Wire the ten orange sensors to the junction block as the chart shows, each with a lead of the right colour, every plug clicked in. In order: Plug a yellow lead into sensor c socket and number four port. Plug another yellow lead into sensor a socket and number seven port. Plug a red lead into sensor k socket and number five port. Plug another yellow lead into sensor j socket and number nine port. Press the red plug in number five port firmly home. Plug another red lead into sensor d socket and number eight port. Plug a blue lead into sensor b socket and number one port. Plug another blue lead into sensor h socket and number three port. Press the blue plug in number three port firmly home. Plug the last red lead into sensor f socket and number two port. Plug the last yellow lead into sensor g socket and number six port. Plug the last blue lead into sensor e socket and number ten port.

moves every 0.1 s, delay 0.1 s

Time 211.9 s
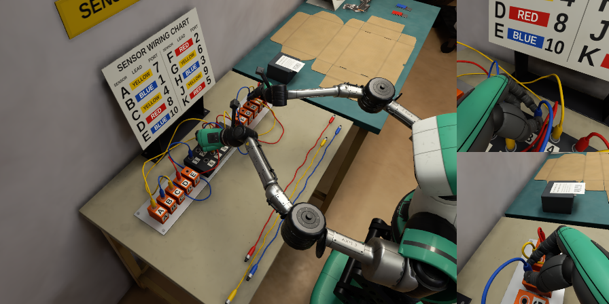C551 R521715494438572531551507586002t512534625i516556626m507545563r490543555l478542550e623682458 L478721443483576563598505520001t515464624i516441625m507455563r490457555l478458551e546689340

R500503499
R501503500
R501502500
R500502500 L500500499
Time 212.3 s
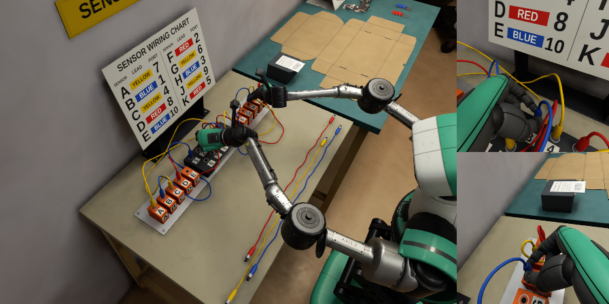C551 R522716494438572531551507586002t512534625i516556626m507545563r490543555l478542550e623682458 L478721443483576563598505520001t515464624i516441625m507455563r490457555l478458551e546689340

R499503500t504515496i502487496
R499504500
R499504501t504517495i503485494
R499505500t503519494i503482493
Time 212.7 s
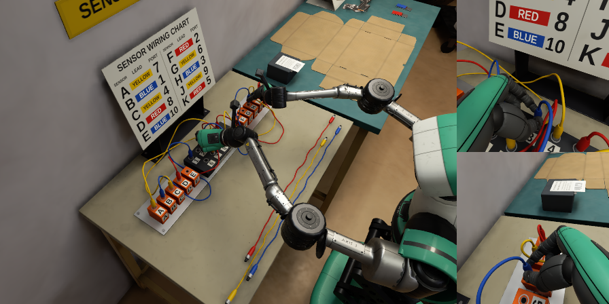C551 R521717494438572531551507586002t513533625i516556626m507545563r490543555l478542550e623683458 L478721443483576563598505520001t515464624i516441625m507455563r490457555l478458551e546689340

R499505500t503522493i503480492
R499506500t504524492i504478491
Rt504526491i502476490
Rt503526490i499476489
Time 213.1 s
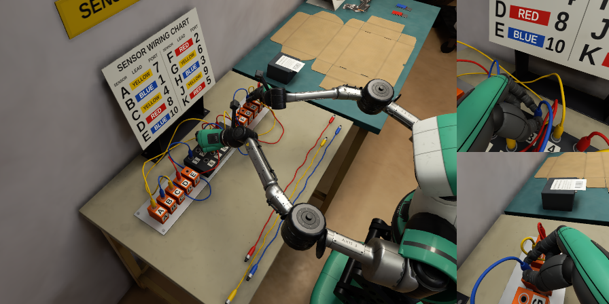C551 R521717494437572531551507586001t513535625i517556627m507545563r490543555l478542550e623683457 L478721443483576563598505520001t515464624i516441625m507455563r490457555l478458551e546689340

Ri503475489
hold
hold
L500501500
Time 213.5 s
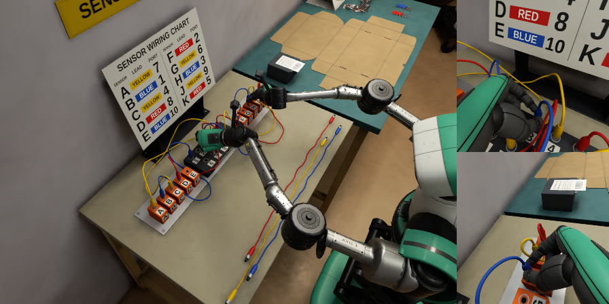C551 R521718494437572531551507586001t513534625i517555627m507545563r490543555l478542550e623683458 L478721443483576563598505520001t515464624i516441625m507455563r490457555l478458551e546689340

L500503500
L499504500
L499504501
L500503501
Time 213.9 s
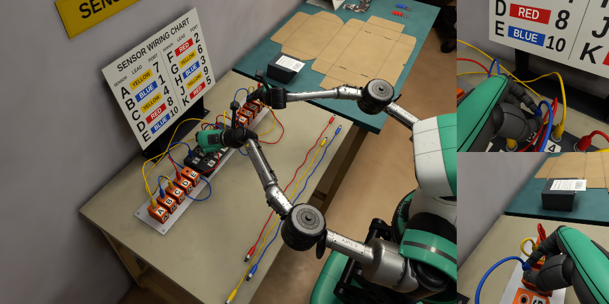C551 R521718494437572531551507586001t513534625i517555627m507545563r490543555l478542550e623683458 L478723443483576563598505520001t515464624i516441625m507455563r490457555l478458551e546689340

L500503502
L499504501
L499504502
L499505501t501487495i502514495
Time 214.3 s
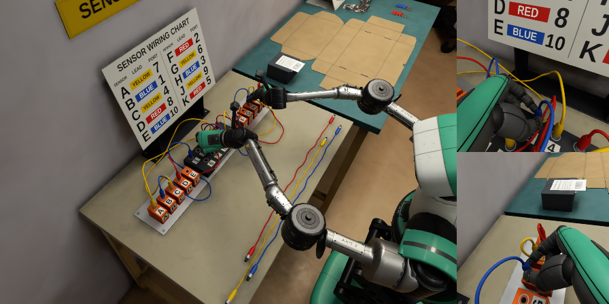C551 R521717494437572531551507586001t513534625i517555627m507545563r490543555l478542550e623683458 L478723443483575563598505520001t516464624i516441625m507455563r490457555l478458551e546690340

L499505501t501484494i503516494
L499506501t501482493i503518493
L499506501t502480492i504521491
L499506501500500500500t502478491i504523490
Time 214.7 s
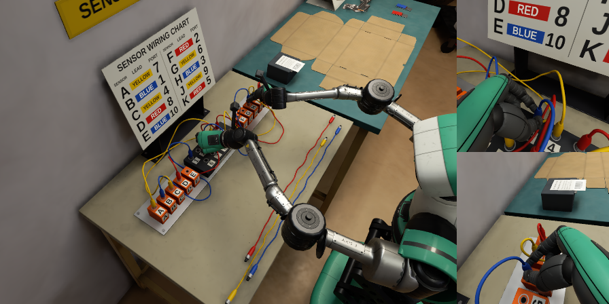C551 R521718494437572531551507586001t513534625i517555627m507545563r490543555l478542550e623683458 L478724444483575564598505520000t516463623i517441625m507455563r490457555l478458551e547690340

Lt502477490i504524489
hold
hold
hold
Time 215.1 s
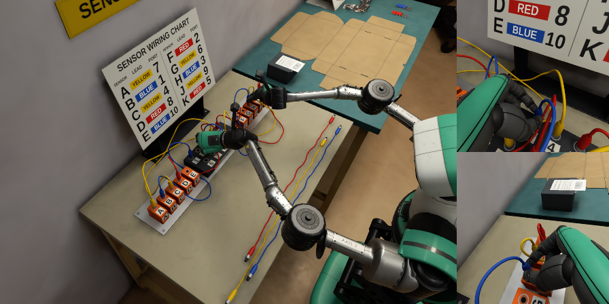C551 R521718494437572531551507586001t513534625i517555627m507545563r490543555l478542550e623683458 L478724444483575564598505520000t516462623i516441625m507455563r490457555l478458551e546690340

R499504500t505530488i505471487 Lt502475489i505526488
R500505500t506534485i506467483 L499505500t503473488i506528487
R500506500t506535484i506466482 L499506500t503473487
R500507500t506536484 L499507500t503472487i506528486
R499508500 L499508501
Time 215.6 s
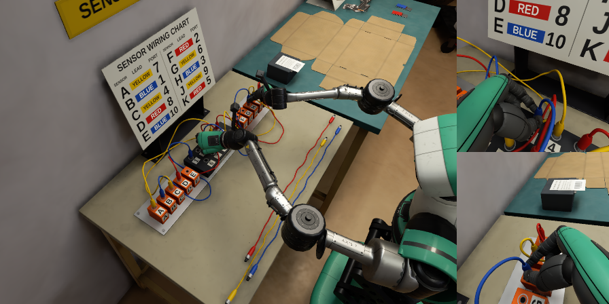C551 R522718494437571531551507586001t513534625i517554626m507545563r490543555l478542550e623683458 L478724443483575564598506520000t516462623i516441625m507455563r490457555l478458551e546691340

R499509500 L499509501e500499501
R498510501 L499510501
R498511501 L499510502
R497511501 L499511502
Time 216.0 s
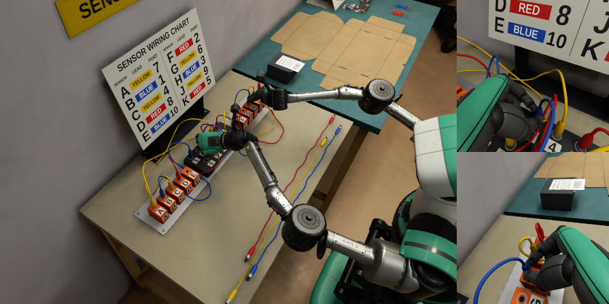C551 R522718494437571531551507586001t513534625i517554626m507545563r490543555l478542550e623683458 L478725443482575564598506520000t517462623i516442625m507455563r490457555l478458551e546690340

R497512501 L499512502
R497513501 L499513502
R497514501 L498514503
R497513502 L498514503
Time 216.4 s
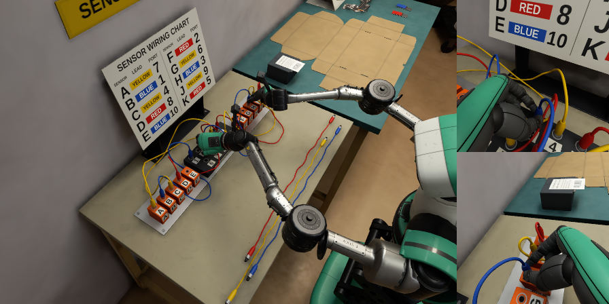C551 R522719494437571531551507586001t513534625i517554626m507545563r490543555l478542550e623684458 L478725443482574564598506520000t517462623i516442625m507455563r490457555l478458551e546690340

R497513501 L499513503
R497514501 L499513503
R496515501
L498514503
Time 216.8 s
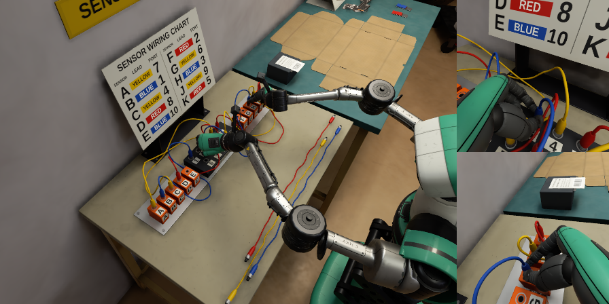C551 R522719494437571532551507586001t514534625i517554626m507545563r490543555l478542550e623684458 L478726443482574564598506520000t517462623i516442625m507455563r490457555l478458551e546691340

R496514501 L498515504
R496509501 L498515504
R496504501 L498514504
R496501501 L498510503
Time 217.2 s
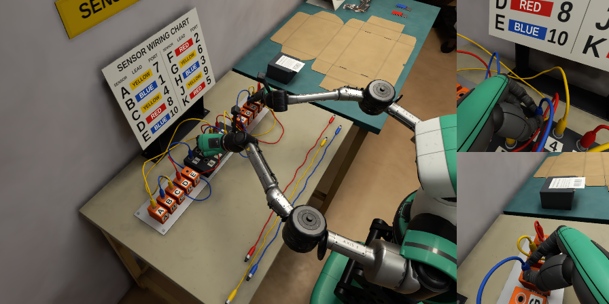C551 R522719494437571531551507586001t513534625i517554626m507545563r490543555l478542550e623684458 L478726443482574564598506520000t518462623i516442625m507455563r490457555l478458551e546691340

R496498501 L498504503
R496498501 L499501503
Rt506533486i505469485 L499498503
Rt506529489i505473488
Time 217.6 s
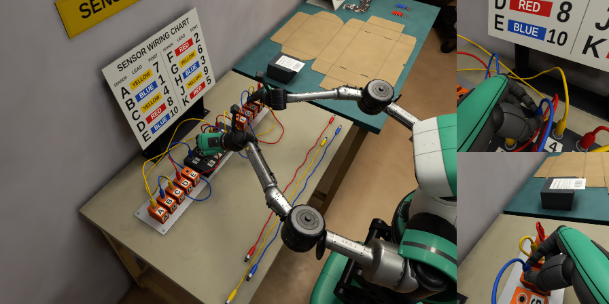C551 R521719494438572531551507586000t511534625i517554626m507545563r490543555l478542550e623684458 L478726443483575564598505520000t517463624i516442625m507455563r490457555l478458551e546690340

Rt507532487i506470485 L500499502
Rt507535485i506467483
Rt508536484i507466482
Ri507466482
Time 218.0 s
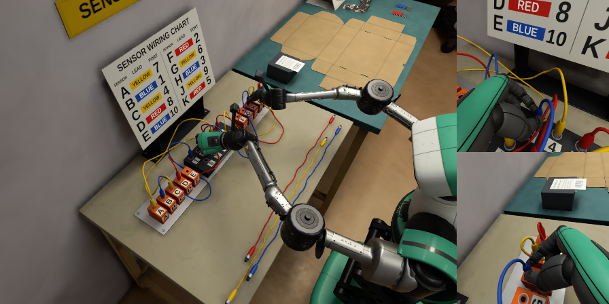C551 R521718494438572531551507586000t511535625i516554626m507545563r490543555l478542550e623683458 L478725444483576563598505520000t516463624i516442625m507455563r490457555l478458551e546690340

hold
Lt502473488
R500501500t507527489i505476488m500499502r500499502l500499501 L500501501t501480492i504520491m499500502r500501502l500501501
Rt505509497i501497498m500498507r500498506l501498505 L500501500t500496498i501505498m499502506r500501504l501502505
R501501500t504496499i499510500m499500508r500499506l501498508 L500501500t499507500i499495500m500503508r500502508l500501506
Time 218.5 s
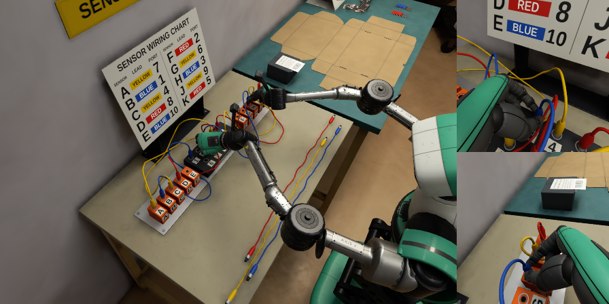C551 R521718494438572531551507586000t511535625i516556626m507544566r490542558l478541552e623683458 L478726443483575563598505520000t517464624i519441625m506455565r490458558l478459552e546690340

Rt504494499i499511499m499500509r500498508l500499504 Lt497508501i497493501m500501508r500501505l501501507
Rt504493500m500500505r500499505l500500502 Lt498508501i498493501m500501504
R501498499i499504499r500499503l500500502 L501499499t498506501i498497500m500500502r500500502l501501503
R507492496t500499500i499500500r500500501 L502493494m500499502
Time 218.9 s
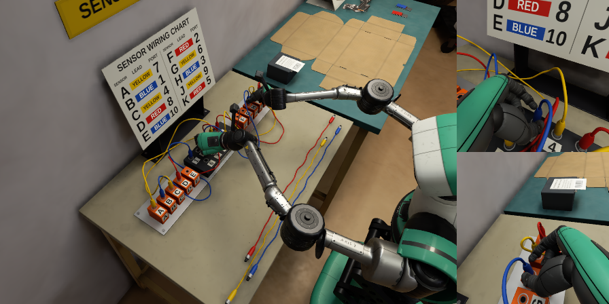C551 R521718494438572531551507586011t516528624i515565625m506544574r490540565l478540558e623683458 L478726444483575563598505520011t515472624i515434626m506457572r490459563l479461559e546690340

R513484493i500499500 L503486488t499503500i500501500r500500502
R519472491 L505476483r500500502
R522462489l501499501 L506469480t499500500e495483479
R523453490500499498500 L505460482t500499500e498479482
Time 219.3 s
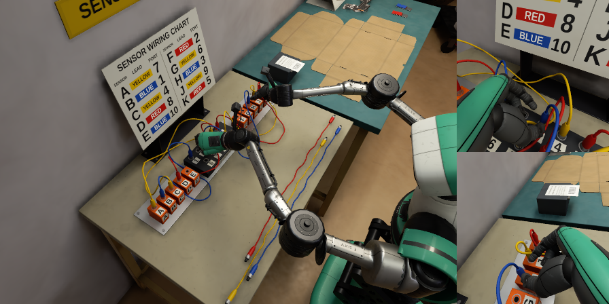C551 R528708491437572531551507586011t515528624i515565625m507544574r490540566l478539559e629678462 L480717438483575564598505520014t514474625i515435626m506456574r490460566l479461560e544686332

R521454492501497495500 L504455485499500500500t501497500e501479487
R521470495502493490500 L506454484496501500500e502480488
R522490498503490486500 L508461480493503501500e501482486
R523503499504489484500 L510477475489504502500e500486482
